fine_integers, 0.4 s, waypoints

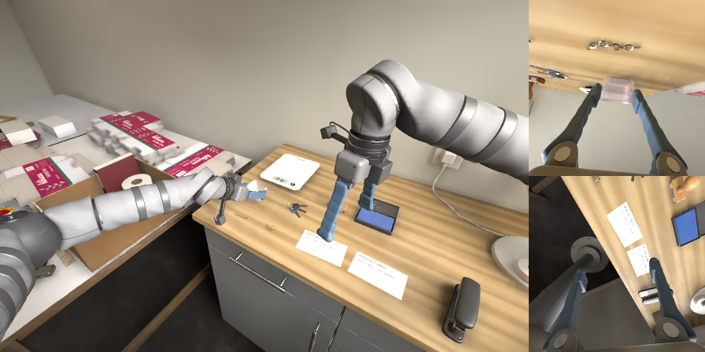R 483 -134 1089, 0 0 -100, 69 -73 0, 124. L 752 99 933, 71 -40 -59, 49 87 0, 61. Camera 108 7 1445, 82 7 -57, 8 -100 0
48339,-13371,108882,-29194,-11599,-29,12400,75219,9884,93327,5575,21418,-2869,6091

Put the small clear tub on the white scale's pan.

48290,-13408,108931,-30392,-7956,-25,10400,72897,9980,97458,5552,21391,-2838,5897
